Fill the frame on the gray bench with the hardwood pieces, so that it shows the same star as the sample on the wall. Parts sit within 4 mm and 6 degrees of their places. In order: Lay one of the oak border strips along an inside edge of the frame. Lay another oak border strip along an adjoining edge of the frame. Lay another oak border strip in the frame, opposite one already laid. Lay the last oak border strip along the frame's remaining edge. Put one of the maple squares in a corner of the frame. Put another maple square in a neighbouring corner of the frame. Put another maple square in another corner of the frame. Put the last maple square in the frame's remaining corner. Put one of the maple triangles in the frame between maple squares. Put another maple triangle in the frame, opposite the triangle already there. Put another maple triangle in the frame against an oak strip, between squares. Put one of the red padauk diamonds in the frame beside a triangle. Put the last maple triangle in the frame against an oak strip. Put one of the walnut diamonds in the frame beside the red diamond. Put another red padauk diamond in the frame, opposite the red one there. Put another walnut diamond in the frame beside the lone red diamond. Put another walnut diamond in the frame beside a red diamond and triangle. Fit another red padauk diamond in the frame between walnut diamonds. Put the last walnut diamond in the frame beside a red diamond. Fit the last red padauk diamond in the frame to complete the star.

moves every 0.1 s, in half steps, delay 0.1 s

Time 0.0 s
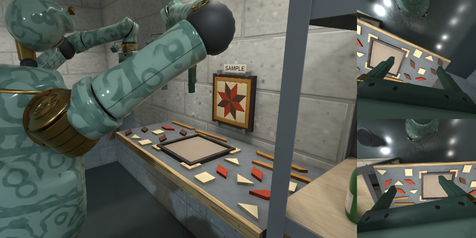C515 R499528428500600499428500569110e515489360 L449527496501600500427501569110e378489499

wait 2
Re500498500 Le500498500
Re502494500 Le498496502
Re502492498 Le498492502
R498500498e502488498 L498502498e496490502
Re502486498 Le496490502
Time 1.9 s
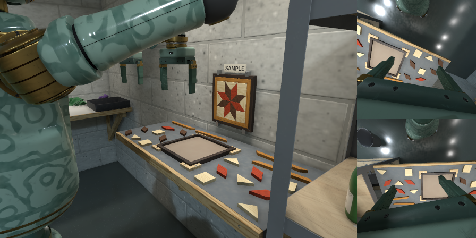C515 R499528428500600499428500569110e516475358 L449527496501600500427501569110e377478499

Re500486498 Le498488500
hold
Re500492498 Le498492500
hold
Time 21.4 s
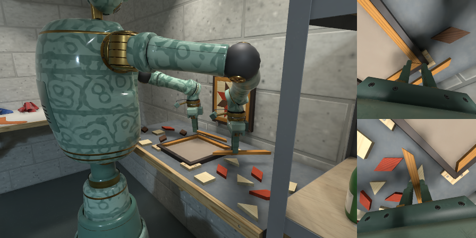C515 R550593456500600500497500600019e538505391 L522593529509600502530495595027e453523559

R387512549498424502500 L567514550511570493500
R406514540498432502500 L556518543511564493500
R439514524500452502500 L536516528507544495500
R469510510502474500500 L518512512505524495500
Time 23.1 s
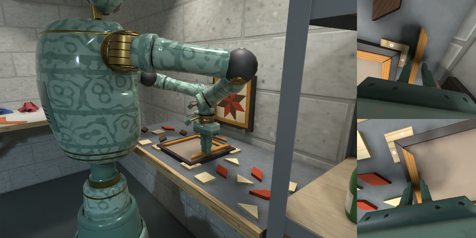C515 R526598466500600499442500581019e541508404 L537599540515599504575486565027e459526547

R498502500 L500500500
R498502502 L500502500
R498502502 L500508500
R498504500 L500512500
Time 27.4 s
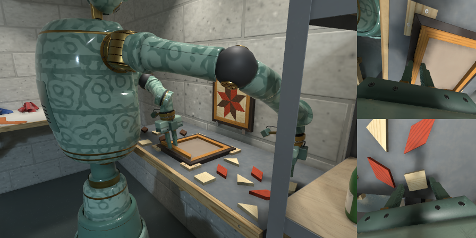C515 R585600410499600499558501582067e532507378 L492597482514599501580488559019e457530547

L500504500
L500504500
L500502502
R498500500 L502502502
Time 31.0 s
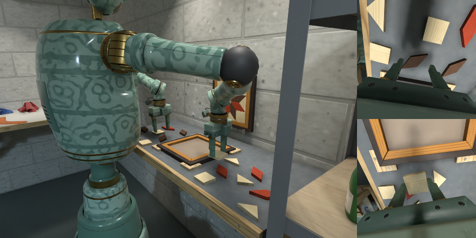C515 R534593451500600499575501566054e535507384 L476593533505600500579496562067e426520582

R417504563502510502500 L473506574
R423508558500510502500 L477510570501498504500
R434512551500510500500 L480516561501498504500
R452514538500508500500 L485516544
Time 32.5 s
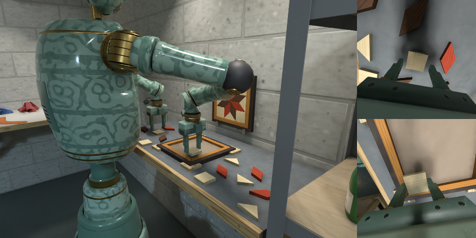C515 R513596468500600499581501558054e540516406 L469597553501600501578499563067e410519588

R498510500 L500516500
R498514500502500500500 L500516500
R500512500 L500514498
R500510498 L500510498
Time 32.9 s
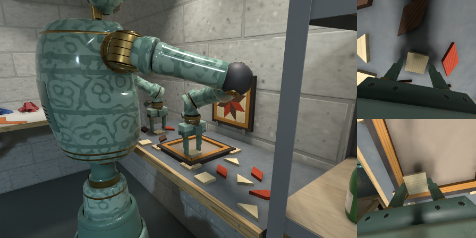C515 R512599468500600500581500558054e540517407 L469601552501600500578500563067e411521587

R499506494 L500506500
R499502492 L500504500
R499500494 L500502500
hold
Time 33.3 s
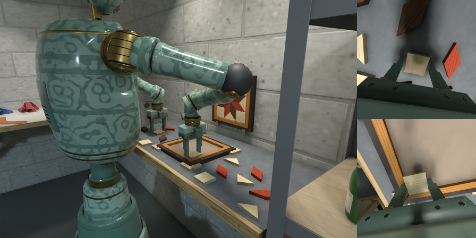C515 R512600467500600500581500558054e539518406 L469602552501600500578500563067e411522587

hold
R500498498500500500504 L500500500500500500485
hold
L498498498
hold
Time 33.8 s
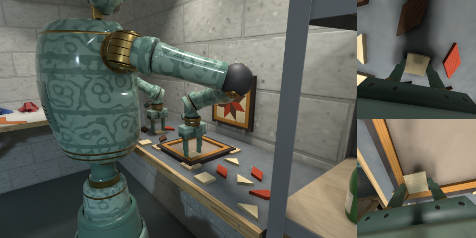C515 R512600467500600500581500558058e539517405 L469603553501600500578500563054e411522587

hold
R498494500 L500488500
R500486498 L500476500
R501478492 L501464496
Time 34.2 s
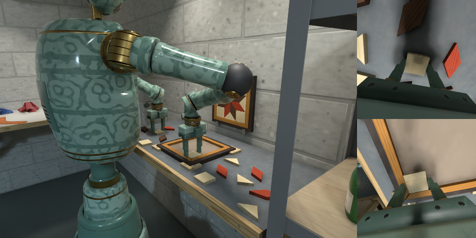C515 R512600467500600500581500558058e539517405 L469602552501600500578500563054e411521587

R503474479500500500508 L504458487
R507476463 L516458466
R511482446498502500500 L525468440500502502500
R512492436 L536482419
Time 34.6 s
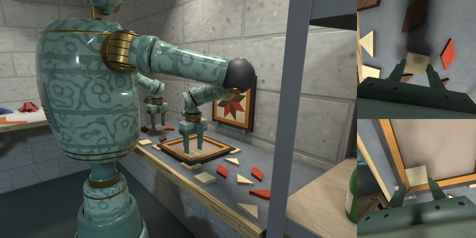C515 R513595463500600500581500558058e539514400 L470594549501600500578499563054e413518588

R513498432500502500500 L541494408500502500500
R513500432 L544500404500504500500
R511498432 L544500402
R511500432 L544498402
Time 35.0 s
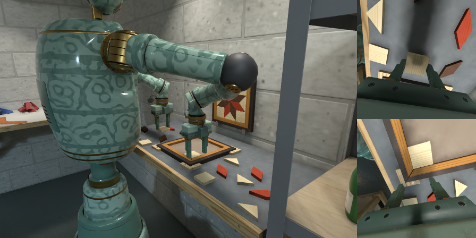C515 R516594449500600500582500557066e535510385 L479592531500600500579500561054e429519581

R513500432500502500500 L544498402500502498500
R513504432 L542502402500504498500
R512508434498502498500 L540506404500504500500
R511514440 L537512415
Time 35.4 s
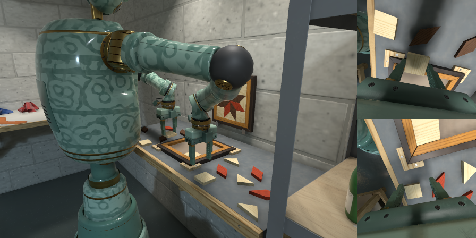C515 R519594435500600501583500556066e527507371 L488592511500600500580500560054e447521568

R510518450500502500500 L531514429
R506516469 L518512455498502498500
R502512486 L509508479
L503504496
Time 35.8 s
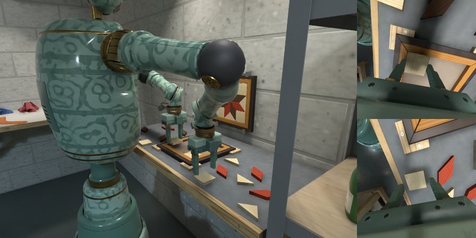C515 R521598425500600500583500555066e521505363 L494595496499600500581500559054e456523555

hold
hold
hold
hold
hold
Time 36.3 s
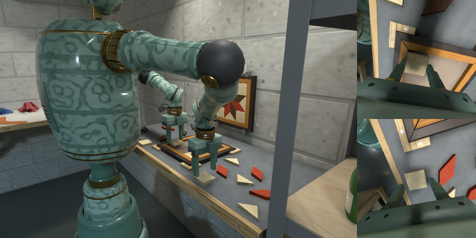C515 R521598425500600500583500555066e521505363 L495595495500600500581500559054e456524554

hold
R498506500 L498504500
R498510500498500500500 L498508500
R498514500 L500512500
R498516498 L500514500
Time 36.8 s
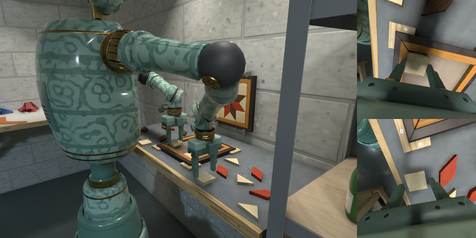C515 R520600425500600499583501556066e522506364 L495597495500600500581500559054e456525554

R498516498 L498512500
R500512500 L498510500
R500506500 L494506501
R500504500 L492502501
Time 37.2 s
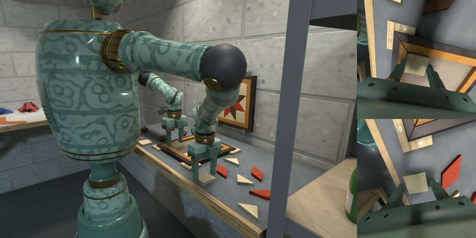C515 R520603425500600499583501556066e523507365 L494599495500600500581500559054e455526554

L494500501
hold
hold
R498500500500500500486 L498500500500500500504
hold
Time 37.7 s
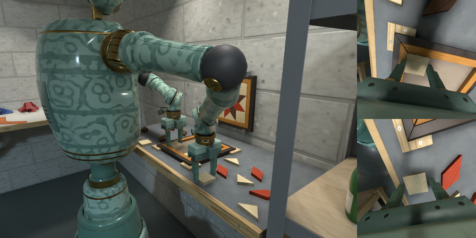C515 R521603425500600499583501556066e523507365 L494599496500600500581500559054e455527554

hold
R500498498
R500492498 L498496500
R500482500 L498490500
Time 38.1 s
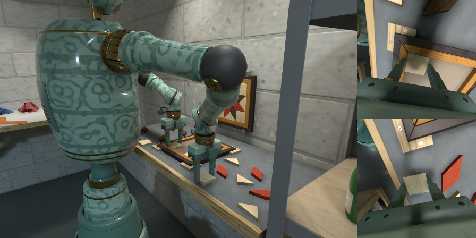C515 R520603425500600499583501556054e523507365 L493599496500600500581500559058e455527554

R501470504 L494482501
R501460508 L489474505
R505458524 L475474511500502500508e491488523
R513464551 L460478517e482492533
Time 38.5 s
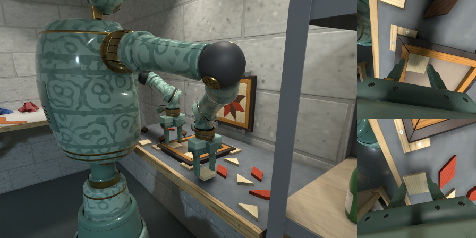C515 R521598425500600499583501556054e522505364 L492596496500600500581500559058e455524556

R522476578500498500500e550504562 L449486525500504500500
R529488597 L443494527
R532496605 L441498528500504502500
R530498607500498500500 L439500526
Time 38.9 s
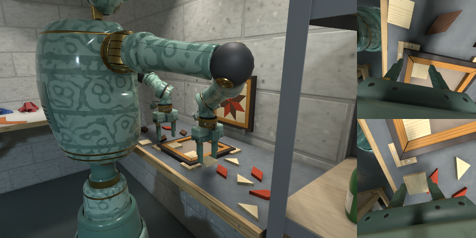C515 R525593440500600499583501556054e530506375 L483593501501600500582499557066e450523563

R530498607 L441500526500502500500
R530498607 L439500526500502500500
R530500607502498500500 L439502528500504502500
R532504605 L441506528
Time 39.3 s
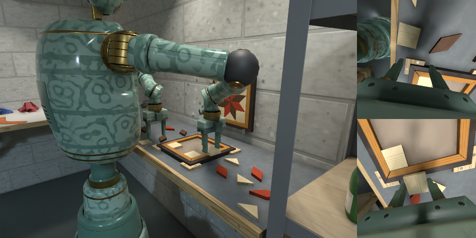C515 R532593462499600499582501557054e539509396 L470593506501600500583499555066e442522571

R529510599 L444512523500504500500
R525514586 L450516520
R518512562502498498500 L464516515
R510510533 L481514508
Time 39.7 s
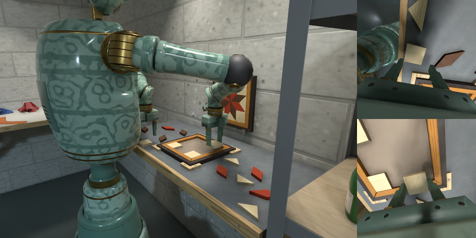C515 R537595482499600499582501557054e542512416 L459595511501600499585499553066e433524577

R505508511 L490510503502502502500
hold
hold
hold
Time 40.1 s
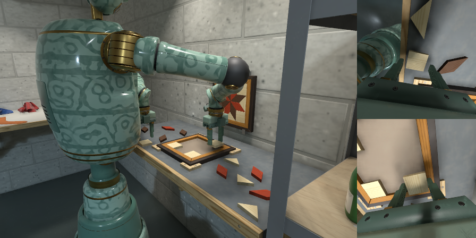C515 R539596487500600499581501558054e541514420 L456598513500600500585499552066e431525578

hold
hold
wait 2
R498504500 L500506500
R498510500 L502512498
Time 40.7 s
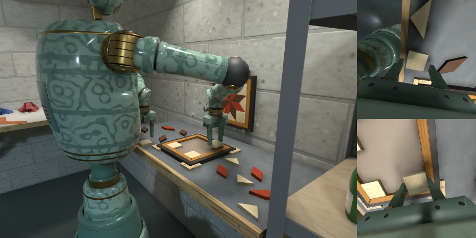C515 R539596487500600500581500558054e541514420 L456598513500600500585499552066e431525578

R500512500 L500518498
R500512500 L500518500
R500512500 L498516500
R502510500 L498510500
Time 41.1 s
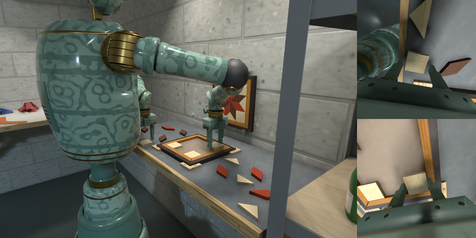C515 R539599487500600500581500558054e541515421 L457601513500600501585499552066e431527577

R506506499 L500506500
R506502497 L500504500
R504500498
R502500500500500500504 L498500500500500500486
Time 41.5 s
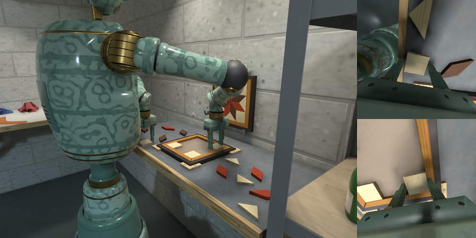C515 R540600487500600500581501558054e541516421 L457603513500600500585500552066e430528577

L500500500
hold
hold
R500498498 L500498498
R500492498 L500490498
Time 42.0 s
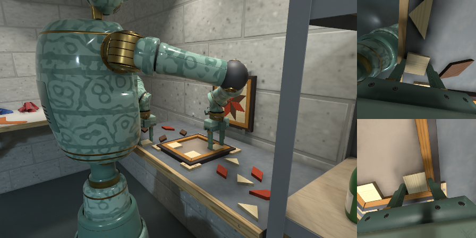C515 R540600487500600500581501558058e541516421 L457603513500600500585500552054e430528577

R501486496 L500478500
R502478484 L502464502500502500500
R502474466500502500492 L508456501500508500500
R505476431 L528458498500524500500e516474500
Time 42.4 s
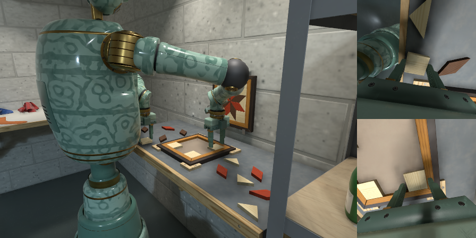C515 R540598486500600500581501558058e541514419 L457599513500600500585499552054e431526577

R507482400500504500500 L548468498500538500500
R509490382500504500500 L566482500500548500500
R510496376500504500500 L577494502500550500500
R510498374498504500500 L581498504500550500500
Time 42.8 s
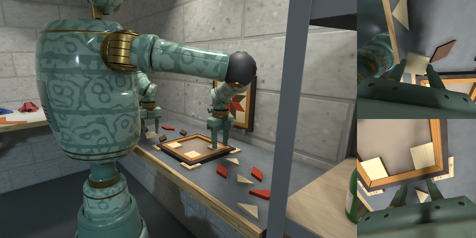C515 R542594467500600500583500556050e540510401 L466592513500600500595500530054e436521576

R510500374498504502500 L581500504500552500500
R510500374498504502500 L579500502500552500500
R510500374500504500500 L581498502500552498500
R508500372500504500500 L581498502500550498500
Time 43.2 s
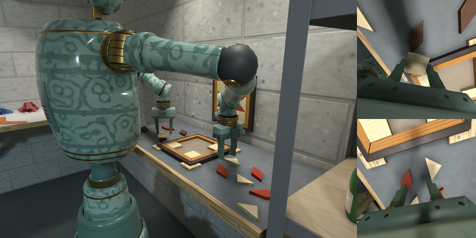C515 R544594441500600500584500554050e532506378 L483592513499600500600501494054e443520571

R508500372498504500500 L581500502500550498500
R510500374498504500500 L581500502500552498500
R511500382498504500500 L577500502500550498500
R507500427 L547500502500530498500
